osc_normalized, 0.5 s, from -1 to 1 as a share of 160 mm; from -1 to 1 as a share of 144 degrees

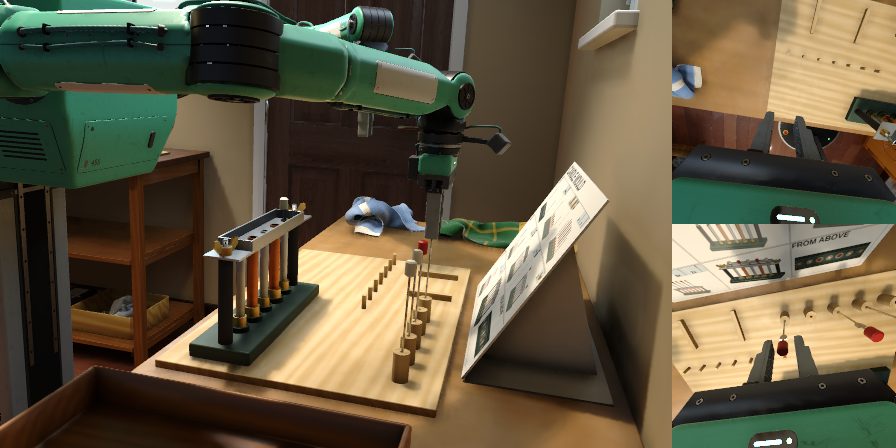R 672 37 168, 0 0 -100, 1 -100 0, 27. L 482 334 293, 0 0 -100, 1 -100 0, 27. Base. Camera 778 -922 387, -26 94 -22, 96 28 4

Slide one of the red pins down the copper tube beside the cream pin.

[-0.008, -0.001, 0.074, 0.000, 0.000, 0.000, 1.00, 0.000, 0.000, 0.000, 0.000, 0.000, 0.000, 0.51, 0.000, 0.000, 0.000]
